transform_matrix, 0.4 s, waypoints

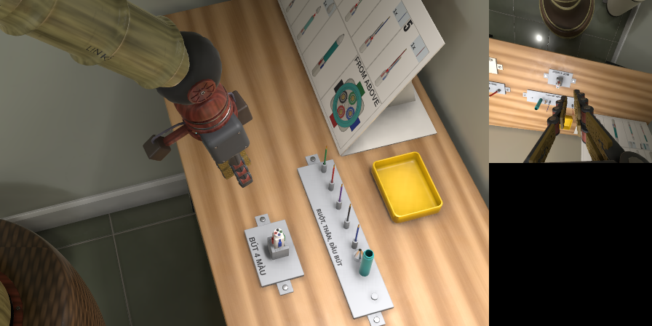R 404 241 233, 18 12 -98, -52 85 1, 15. Base. Camera 453 -319 1127, -4 54 -84, 100 2 -3
matrix: -0.835 -0.521 0.177 0.404 -0.507 0.854 0.121 0.241 -0.214 0.011 -0.977 0.233; gripper: 0.015
base: 0.000 0.000 0.000

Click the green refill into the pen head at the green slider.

matrix: -0.611 -0.584 0.534 0.424 -0.436 0.812 0.389 0.287 -0.660 0.005 -0.751 0.202
